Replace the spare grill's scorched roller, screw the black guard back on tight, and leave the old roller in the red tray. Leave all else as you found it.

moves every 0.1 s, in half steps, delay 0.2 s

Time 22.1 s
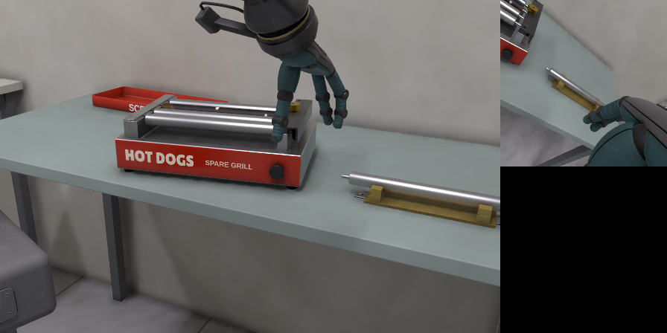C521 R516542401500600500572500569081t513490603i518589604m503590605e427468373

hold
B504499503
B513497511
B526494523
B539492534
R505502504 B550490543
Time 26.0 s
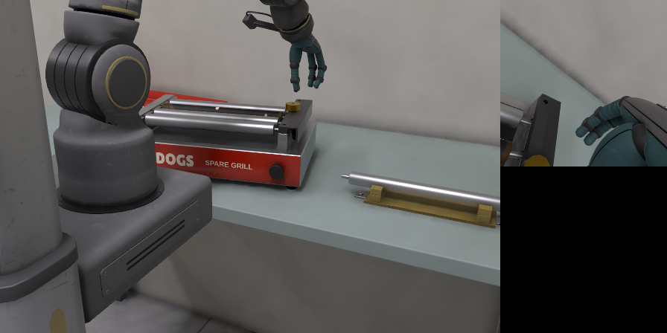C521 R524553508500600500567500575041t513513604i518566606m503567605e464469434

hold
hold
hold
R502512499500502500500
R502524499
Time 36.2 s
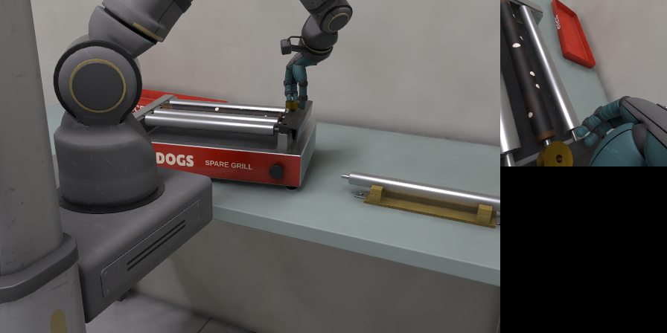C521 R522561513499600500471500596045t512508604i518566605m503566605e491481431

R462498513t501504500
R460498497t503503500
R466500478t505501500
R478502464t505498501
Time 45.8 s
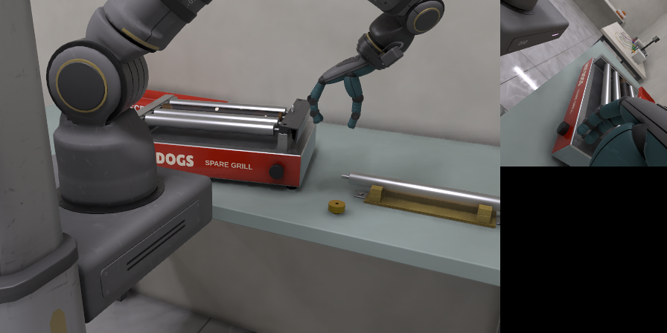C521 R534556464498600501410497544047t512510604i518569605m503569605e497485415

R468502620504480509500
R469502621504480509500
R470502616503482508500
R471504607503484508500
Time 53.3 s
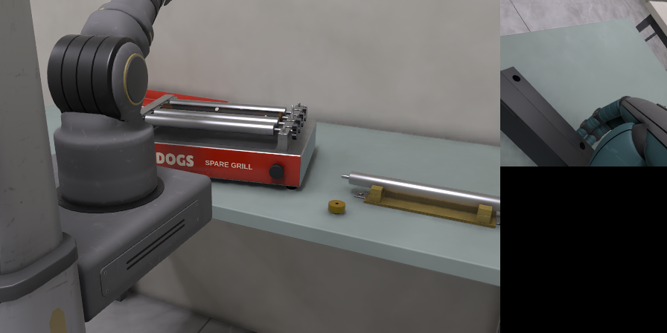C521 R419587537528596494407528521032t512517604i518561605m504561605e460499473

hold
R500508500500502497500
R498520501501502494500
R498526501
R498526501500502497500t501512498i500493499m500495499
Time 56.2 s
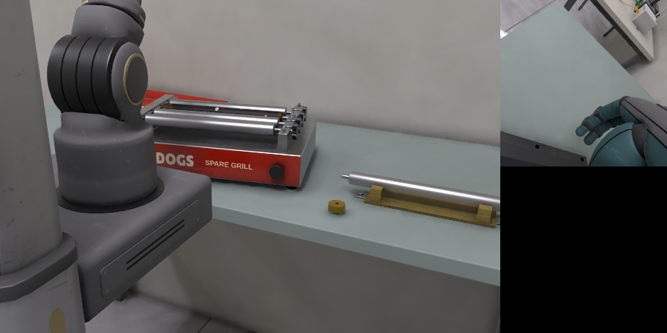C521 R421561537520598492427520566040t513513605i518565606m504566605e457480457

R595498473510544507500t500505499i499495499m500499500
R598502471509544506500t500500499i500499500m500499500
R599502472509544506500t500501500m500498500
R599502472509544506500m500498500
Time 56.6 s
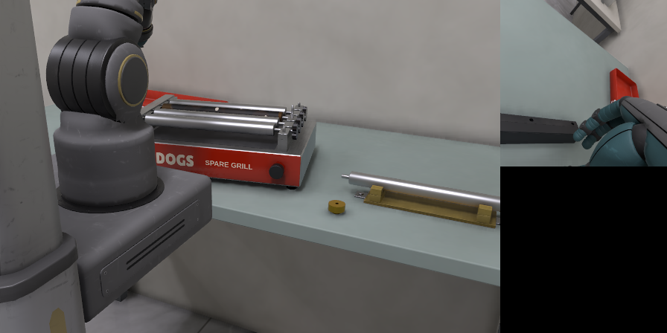C521 R435559533514599493447513584029t513518605i518559606m504561605e459474447

R598502474509544506500i500501500
R597502472509544506500
R598504474509544506500
R599502472510544507500
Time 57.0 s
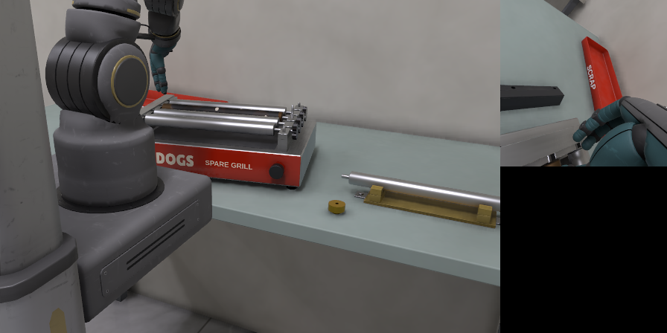C521 R452559528509600496471506595028t513519605i518559606m504560605e459470439

R599502472510542507500
R597502472509542506500
R595504473509542506500
R580502477506536505500
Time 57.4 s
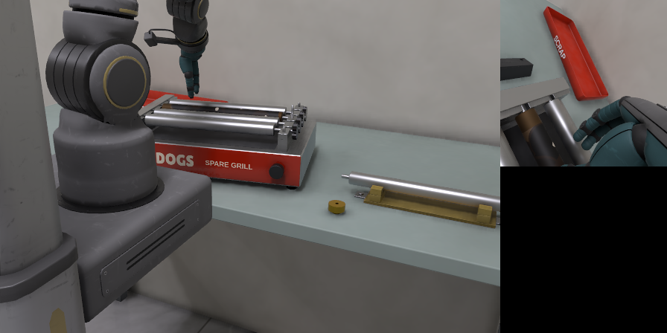C521 R468560524504600501497499600028t513519605i518559606m504560605e460469434

R561502481505526504500
R534502489504516502500
R516502495
R506500498500502500500
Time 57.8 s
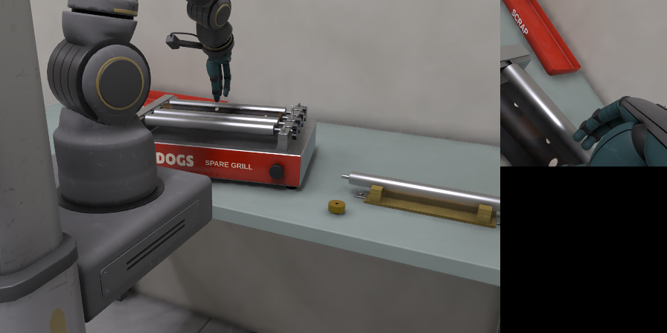C521 R483560520501600505519495598028t513519605i518559606m504560605e461468432

hold
hold
R501508502
R500518503
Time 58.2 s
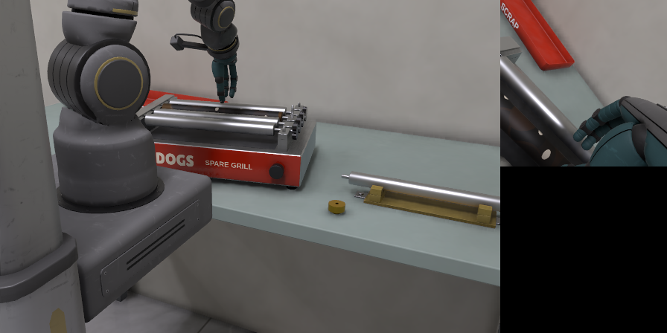C521 R485561519501600505522494597028t513519605i518559606m504560605e462468431

R500532503
R500540503
R501540502
R501532502
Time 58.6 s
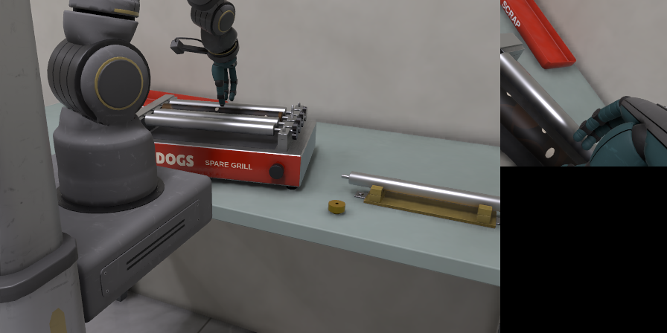C521 R485563520501600505522495597028t513519605i518559606m504560605e463469433

R500522500
R500512500t500503500i500496500m500497500
R500508500t500505500i500494500m500495500
R501508502t500505500i500494500
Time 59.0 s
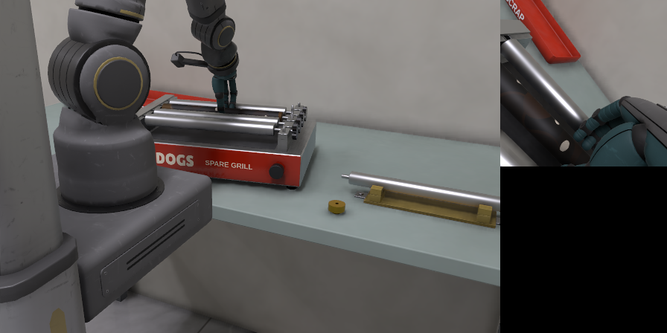C521 R484569520501600505522494597027t513519605i518559606m504559605e467470436

Rt500507498i500495498m500498499
Rt502521493i499486495m500494498
Rt504533485i499479491m500490496
Rt503531486
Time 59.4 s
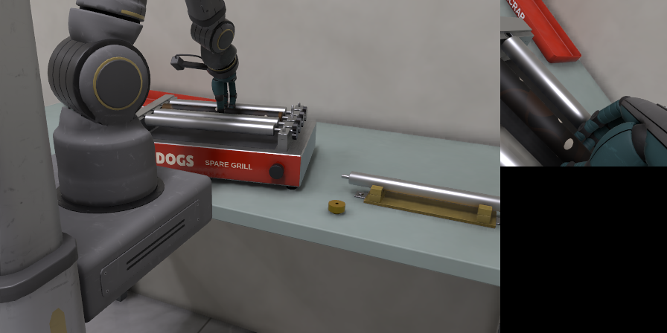C521 R484570520501600506522494597021t513522605i518556606m504556605e467471436

Rt503531486i499479491m500489495
Rt503529487i498479492m500489496
R503500500t503527489i498481493m500490497
R509500498t502525490i498482494m500491497
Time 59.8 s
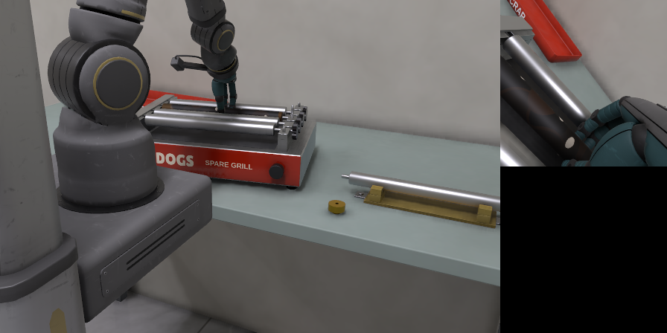C521 R484570520501600506522494597018t513524604i519555605m504556605e467471436

R515500496t502523491i500484494m501492497
R518494497t502521493i500485495
R518488497t502519493i500486495m501493497
R512474499t501518494i499487496m500493498
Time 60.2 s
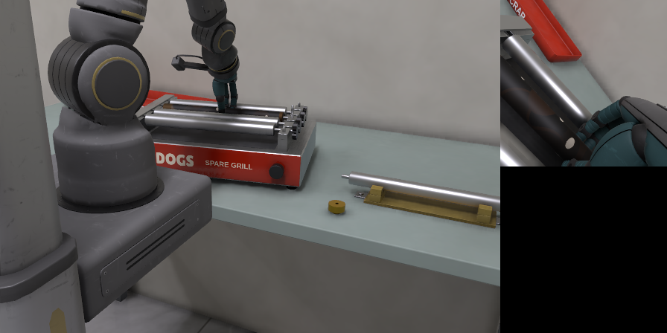C521 R485570520501600505522494597019t513524604i517555605m503556605e468471436

R506460498t501518494i499488496m500494498
R502440499
R502422499
R500424500
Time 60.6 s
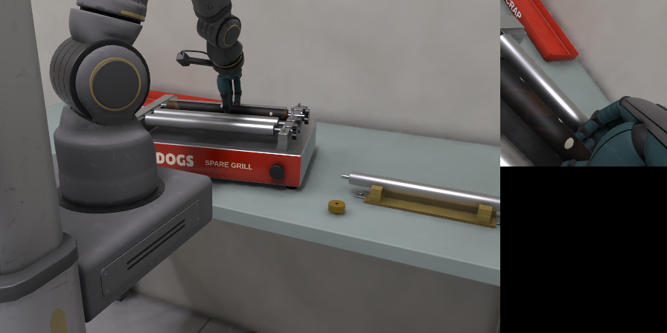C521 R487567519501600505522495597019t513523604i518555605m504556605e467470434

R500438500
R500464500t502520493i499486495m500493497
hold
R503494500
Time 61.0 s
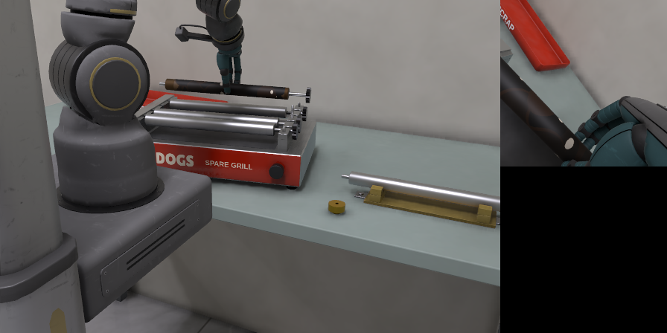C521 R487555519501600505522494597019t513523604i518555605m504556605e461467429

Rt502521493
Rm500493497
hold
hold
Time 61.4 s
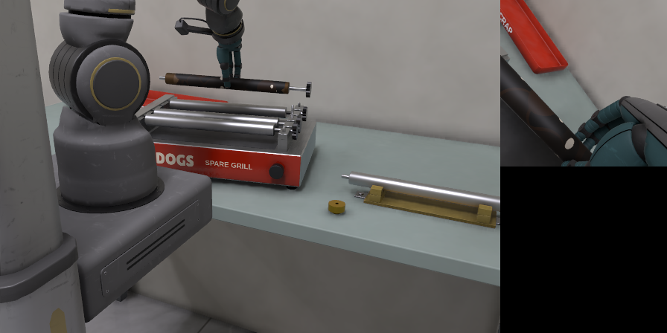C521 R487554519501600505522495597019t513523604i518555605m504556605e460467428

R500498500
R500500500
hold
hold
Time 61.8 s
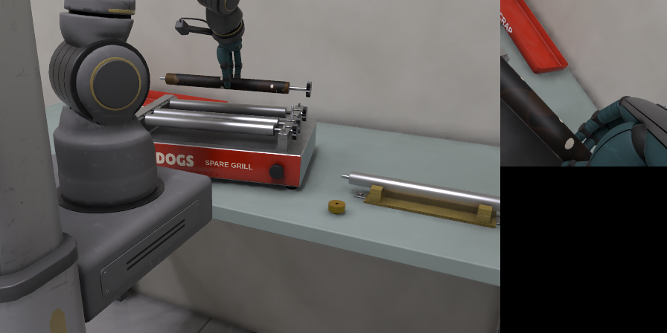C521 R487554519501600505522495597019t513523604i518555605m504555605e460467428

hold
hold
hold
hold
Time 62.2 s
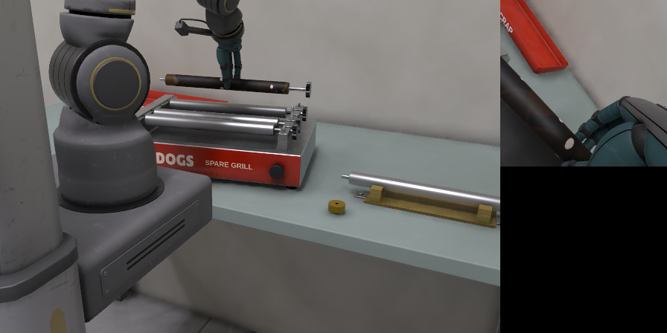C521 R487554519501600505522495597019t513523604i518555605m504555605e460467429

hold
hold
hold
hold
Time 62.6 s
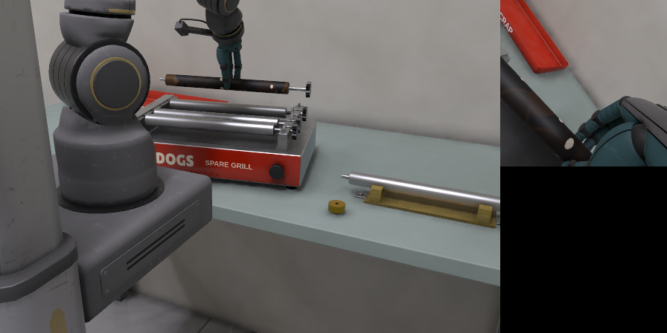C521 R487554519501600505522495597019t513523604i518555605m504555605e460467429

hold
hold
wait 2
B500504500
B500512500
